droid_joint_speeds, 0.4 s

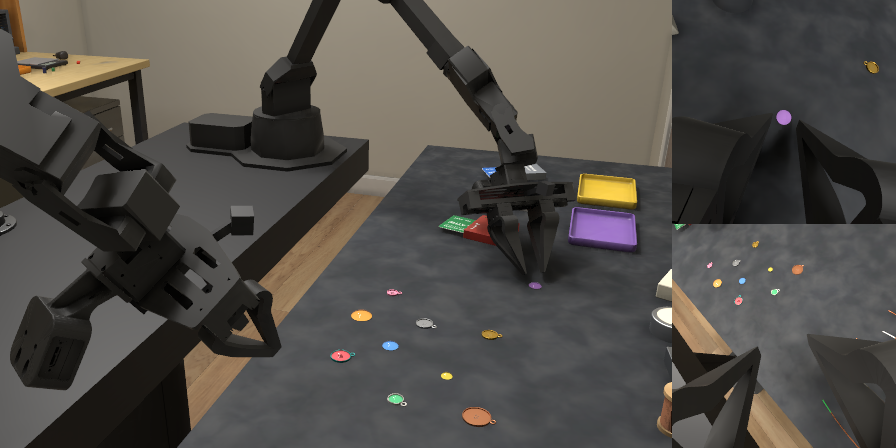R joints 20 -13 135 38 35 116, 355 -287 142, 31 49 -82, 84 -55 0, 45. L joints 27 35 93 47 26 111, 533 159 22, 32 -52 -79, -84 -54 1, 24. Camera 577 -705 430, -31 87 -39, 94 34 -1

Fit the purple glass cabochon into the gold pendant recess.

[0.00, 0.00, 0.00, 0.00, 0.00, 0.00, 0.31, 0.02, 0.04, -0.04, 0.00, -0.01, 0.00, 0.63]
